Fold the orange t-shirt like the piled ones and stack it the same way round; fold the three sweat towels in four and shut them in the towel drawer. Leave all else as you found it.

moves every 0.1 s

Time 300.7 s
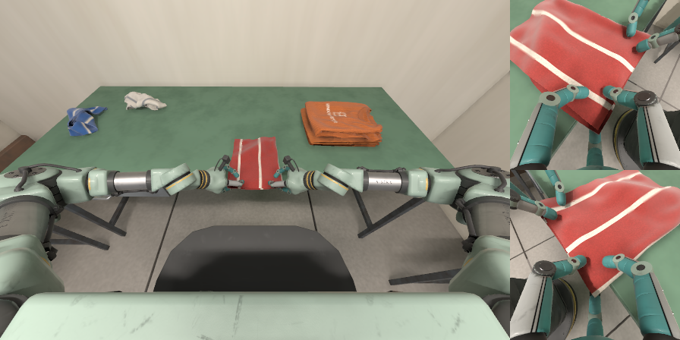C552 R520637343439567542577537552026t500477646i518510645m483510645e619577296 L482637344561567543577463449018t500520644i513493644m487492644e382578296 E500552

R502497497t500503501i499499502m501499502 L498497497t500501503
R502497497 L498497497t500501501i499499501m501500501
R502497497t500507497i491495496m509495496 L498497497t500485493i481511489m519511488
R502497497t500518491i477487486m522487486 L498497498t500474484i468518475m532519474
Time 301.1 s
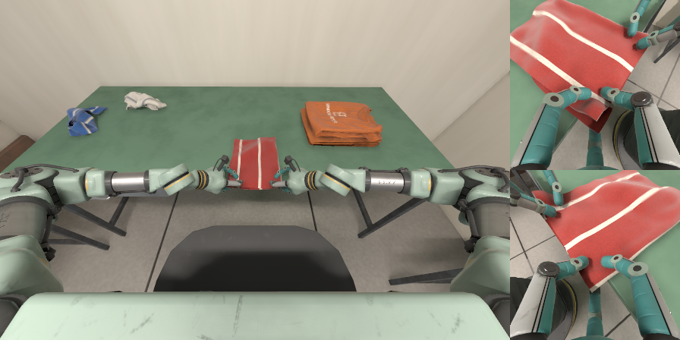C552 R520636343439567542577537552019t500481646i515509646m485508646e619576295 L481636343561567543577463449011t500516644i511495644m490494644e381578295 E500552

R502497497t500503501i497498501m503498501 L498497498t500473483i467518471m533518471
R503497498t500497502i503503503m498502502 L497497498
R503497498t500511495i487495493m515493492 L496497497t500477485i469513473
R503497497t500526484i471484476m531483475 L496497497m532517473
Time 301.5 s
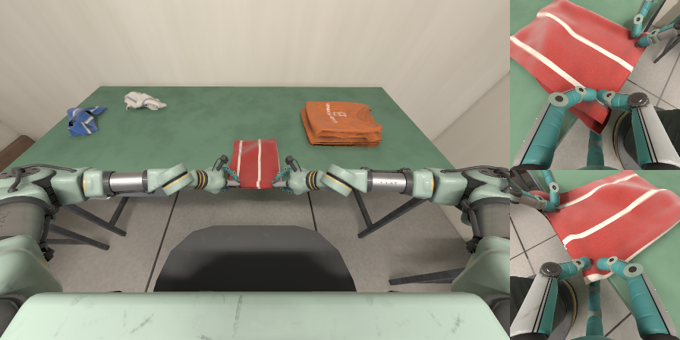C552 R521636342439567542577538552009t500485645i509504644m489505645e620576294 L481636343561567543577463449004t500511643i509499642m491496642e381578295 E500552

R503497497t500530480i467482469m535481468 L496498497
R504498498i469485471 L496498497
R505498498 L496498497m532517472
L496498498
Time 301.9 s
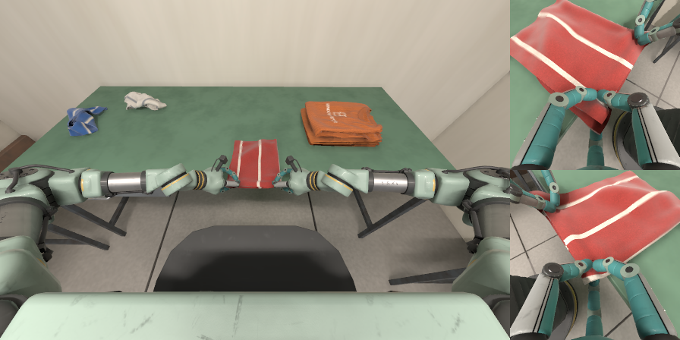C552 R521635341439567542577538552004t500488644i507500642m490504644e621576294 L480635342561566543577463448005t500512643i509500642m491497643e380577294 E500552

hold
Lt500476484
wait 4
R502494500500501498500 L498494499
R501489501500502498500 L499489500499499502500
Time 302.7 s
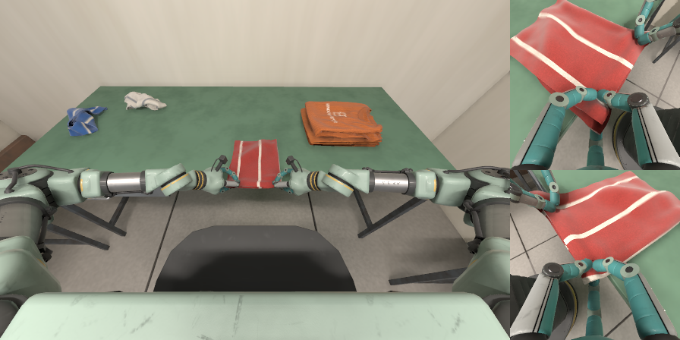C552 R521635341439567542577538552004t500487644i507500642m490503644e621576294 L480635342561566543577463448005t500512643i509500642m490497643e380577294 E500552

R500483502500502498500 L500483500499498502500
R499479502499503498500 L501479500499498502500
R498476503 L502476500499497502500e503482510
R498473503499503498500 L502474501499497502500e503478511
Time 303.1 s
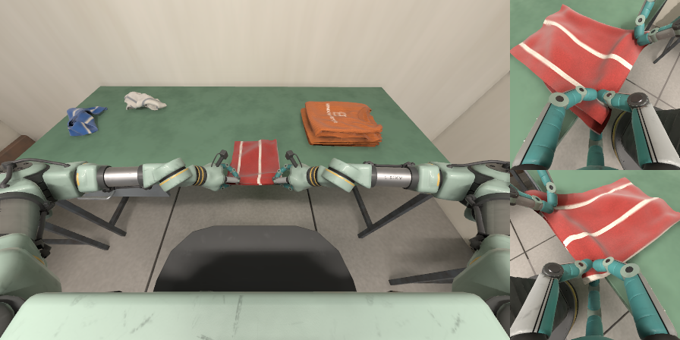C552 R520629342441568543579537550003t500488644i507500642m490504644e620572296 L481629342559568543579463450004t500512643i509500642m491497643e381573296 E500552

R498471503498502497500 L501472502498498503500e504478511
R499469504498502497500e495473513 L501469503498498503500e504476510
R499467506498502497500 L501467505497498503500e505475511
R499465507498503497500 L501465506497497503500e506471512
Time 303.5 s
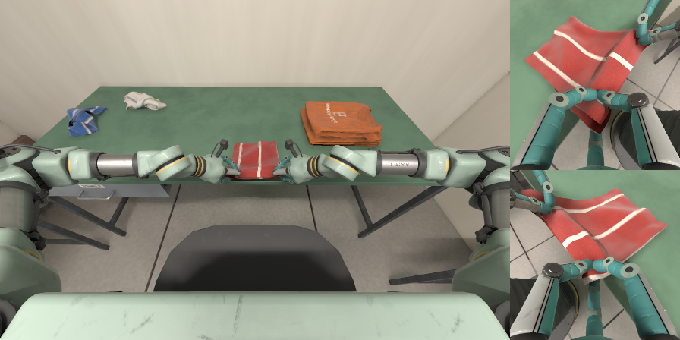C552 R520620344444571543581535547003t500488644i507501642m490504644e619564299 L481620344556571543581465453004t500511643i509500642m491496643e382566300 E500552

R500464508497503496500 L500463507497497503500
R500462509497503496500 L500462508498497504500
R500460510497503497500 L500460510498498504500
R499459510498503497500 L500460510498498504500
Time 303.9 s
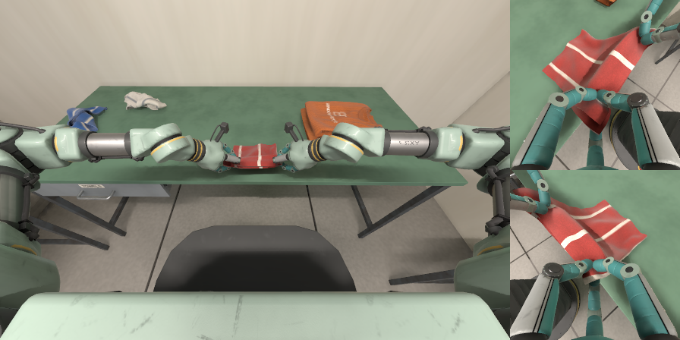C552 R520608347448574543584534543003t500488644i507501642m490504644e617554302 L481608347552574543584467457004t500511643i509500642m491496643e383556303 E500552

R499460509498502497500 L500459510497498503500
R499460508498502496500 L501460509497497503500
R500461507497503496500 L500461508497497503500
R500461506497503497500 L500462506498497503500
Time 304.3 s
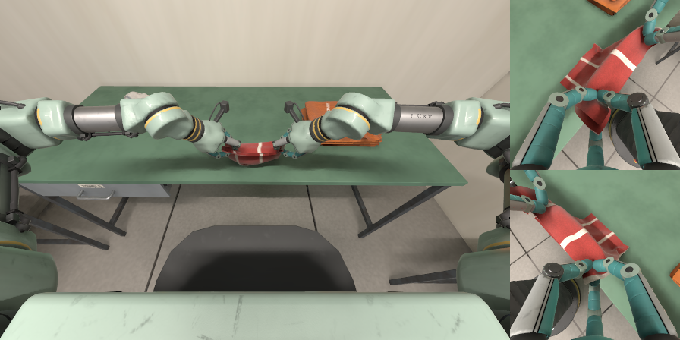C552 R520596350452577542586531540003t500488644i507501642m490504644e615545304 L481596350548577542586468460004t500511643i509500642m491496643e386546305 E500552

R500462504498502497500e492471503 L500462505498498503500
R500463504498502498500e492472502 L500462504498498503500i468513472
R500462503498502498500 L500462503498498502500
R500462503498502498500 L500462502498498502500
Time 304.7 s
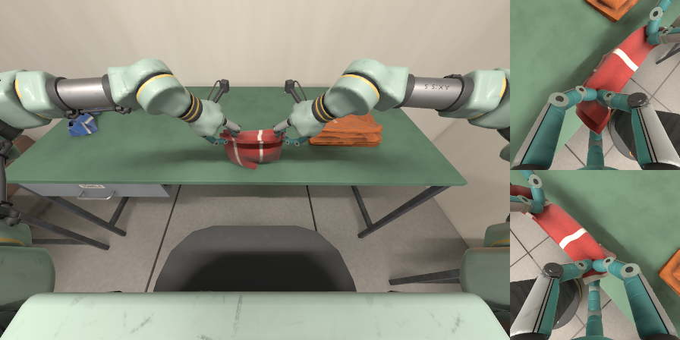C552 R520584352455579541588530537003t500488644i507501642m490504644e613536305 L481584352545579541588470463004t500511643i509500642m491496643e388537306 E500552

R500462502498502498500 L500462502498498502500
R499463502499502498500 L500462502
R500465502499502498500 L500465502499498502500e508475499
R500468502499502498500t500526482 L500468501499498502500
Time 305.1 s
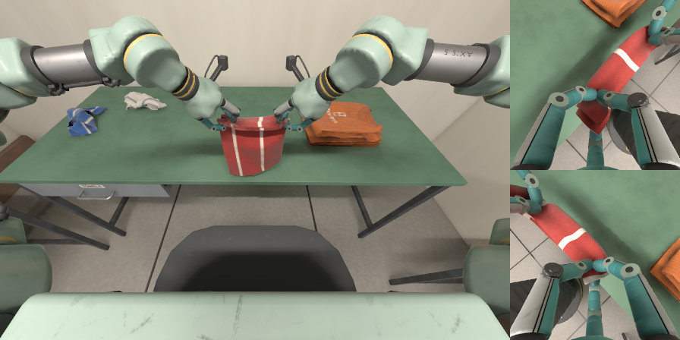C552 R520572353458581540589529535003t500488644i507501642m490504644e610528305 L481572353542581541589470466004t500511643i509500642m491496643e390529306 E500552

R500473501498502498500 L500473501498498502500
R500478500498502498500 L500478500498498502500
R500485500 L500486500
hold
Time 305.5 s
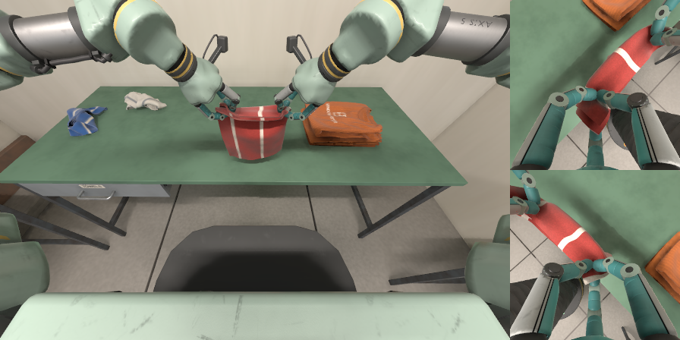C552 R520565354460583539590528532003t500488644i507501642m490504644e608523304 L481565354540583540590472468004t500511643i509500642m491496643e392523305 E500552

hold
hold
hold
hold
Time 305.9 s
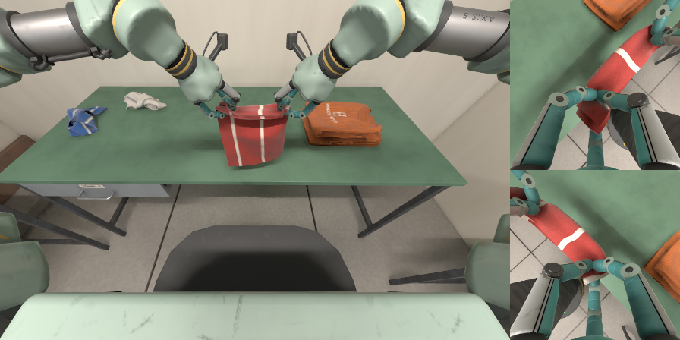C552 R520564354460583539590528532003t500488644i507501642m491504644e608522304 L481565354540583540591472468004t500511643i509500642m491496643e393523305 E500552

hold
hold
hold
hold
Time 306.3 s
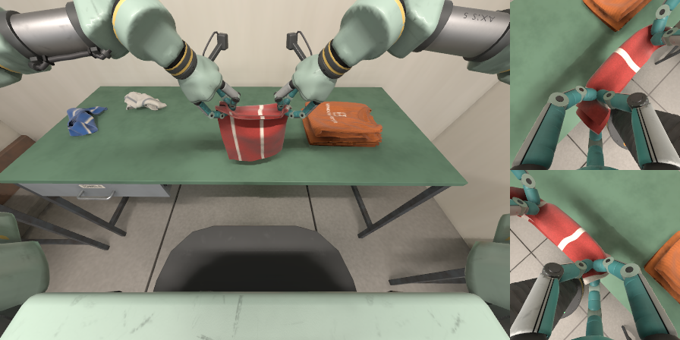C552 R520564354460583539590528532003t500488644i507501642m491504644e608522304 L481565354540583540591472468004t500511643i509500642m491496643e393523305 E500552

hold
hold
hold
hold
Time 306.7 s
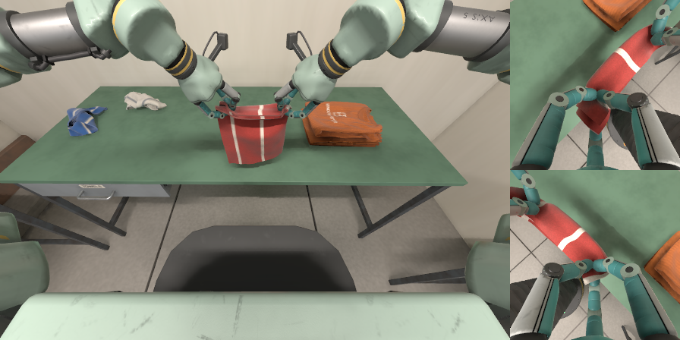C552 R520564354460583539590528532003t500488644i507501642m491504644e608522304 L481565354540583540591472468004t500511643i509500642m491496643e393523305 E500552

hold
hold
hold
hold
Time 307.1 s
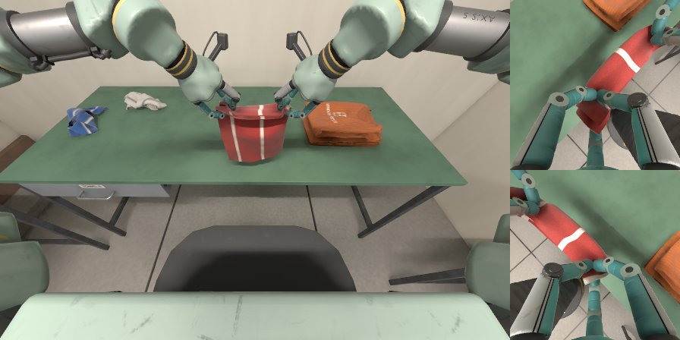C552 R520564354460583539590528532003t500488644i507501642m491504644e608522304 L481565354540583540591472468004t500511643i509500642m491496643e393523305 E500552

hold
hold
hold
hold
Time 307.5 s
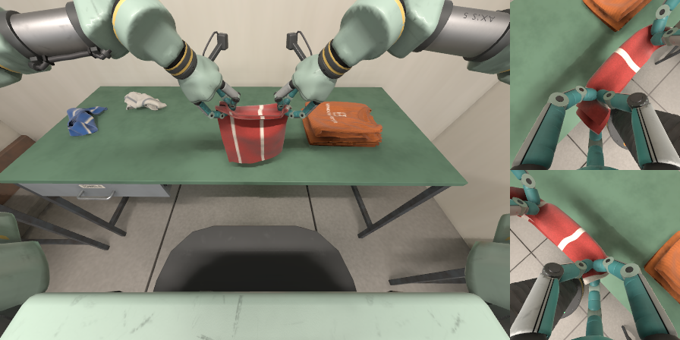C552 R520564354460583539590528532003t500488644i507501642m491504644e608522304 L481565354540583540591472468004t500511643i509500642m491496643e393523305 E500552

hold
hold
hold
hold
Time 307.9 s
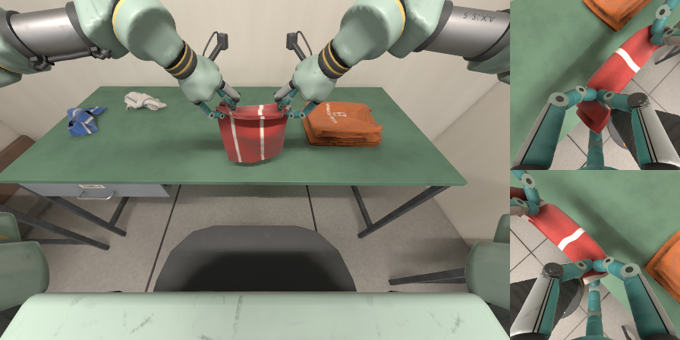C552 R520564354460583539590528532003t500488644i507501642m491504644e608522304 L481565354540583540591472468004t500511643i509500642m491496643e393523305 E500552

hold
hold
hold
hold
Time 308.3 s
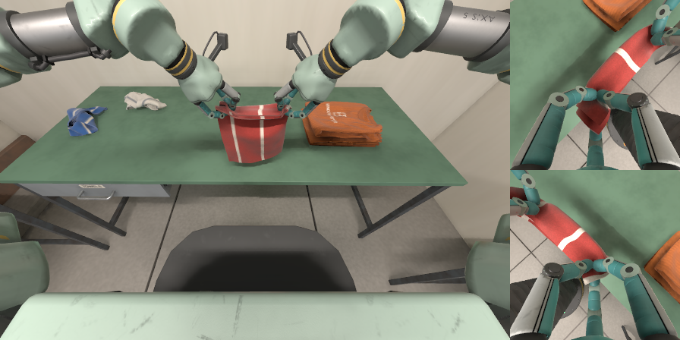C552 R520564354460583539590528532003t500488644i507501642m491504644e608522304 L481565354540583540591472468004t500511643i509500642m491496643e393523305 E500552

hold
hold
R500505500 L499504500
R500510502 L499509502
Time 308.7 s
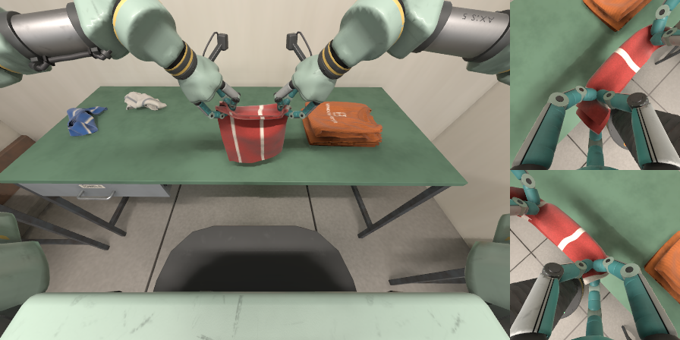C552 R520565354460583539590528532003t500488644i507501642m491504644e608523305 L481565354540583540591472468004t500511643i509500642m491496643e393523305 E500552

R501516504 L499515504
R501519505 L500519505
R501521506 L500521506
R501522506 L500523506
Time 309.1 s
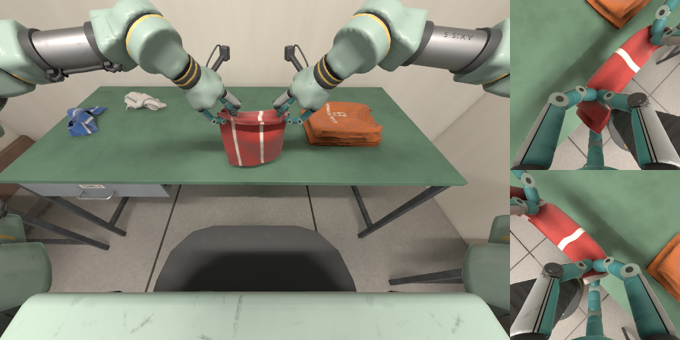C552 R520571356460583539590528532003t500488644i507501642m490504644e608526306 L481571356540583540591472468004t500511643i509500642m491496643e393526306 E500552

R500522507 L499522508
R500521509 L499521509
R500519512 L499518512
R501517516 L500516516
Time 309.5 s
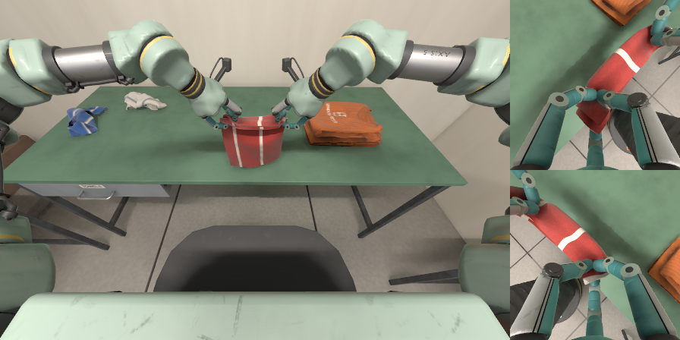C552 R520578360460583539590528532003t500488644i507501642m490504644e607530308 L481578360540583540591472468004t500511643i509500642m491496643e393531308 E500552

R501515520 L500515520
R501513525 L499514525
R501512529 L499513528
R501513531 L499512531
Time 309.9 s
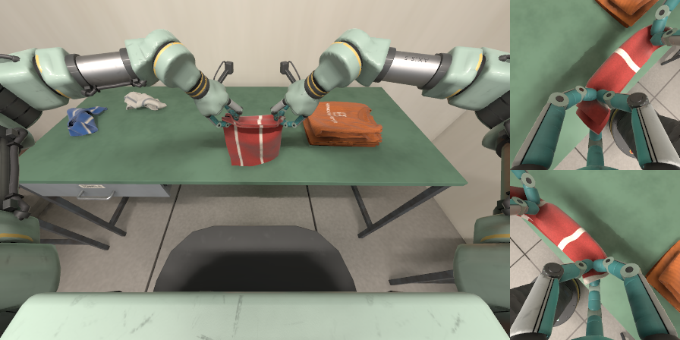C552 R520582368460583539590528532003t500488644i507501642m490504644e605534310 L481582368540583540590472468004t500511643i509500642m491496643e395534311 E500552

R501513531 L499513531
R501513531 L499513531
R501514530501501500500 L499514530501499500500
R501515529 L499515529m532517471
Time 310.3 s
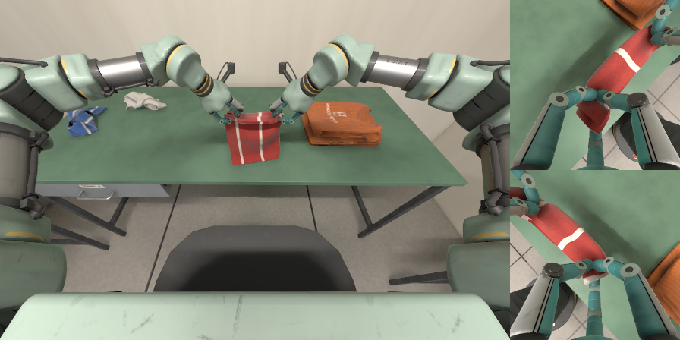C552 R520587378460583539590528532003t500488644i507501642m491505644e601537313 L481587378540583540591472469004t500511643i509500642m491496643e400538314 E500552

R501516529502502501500 L499515529502499499500
R501516529 L499516529502498499500
R501517528502502501500 L499516528
R501517527 L500517527502498499500
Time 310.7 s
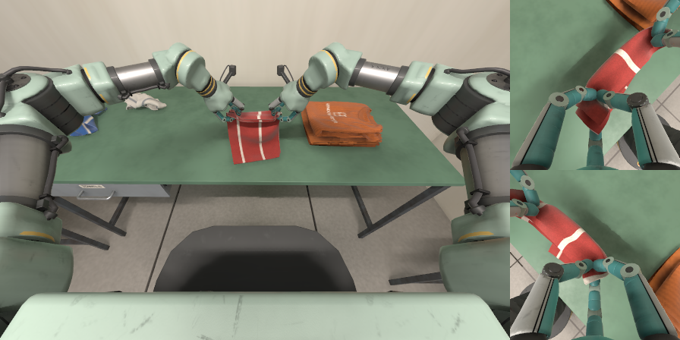C552 R520592388460582541591529531003t500488644i507501642m491505644e597541316 L481592388540582541591471470004t500511643i509500642m491496643e404542316 E500552

R501517524502502501500 L499517524
R500517521 L499517521502498499500
R501517518502502501500 L499517518
R501516515502502501500 L499517515502498499500
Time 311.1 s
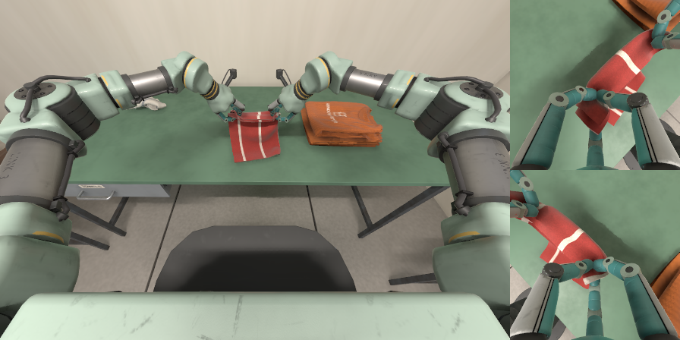C552 R520598395460581543591530530003t500489644i507501642m491505644e593546318 L481598395540581543591470471004t500511643i509500642m491496643e408547319 E500552

R501516513502502501500 L499517513
R501516511502501501500 L499516511502499499500
R501516508502501501500 L499517508502499499500
R501517505502501501500i469486472 L499517505502499499500
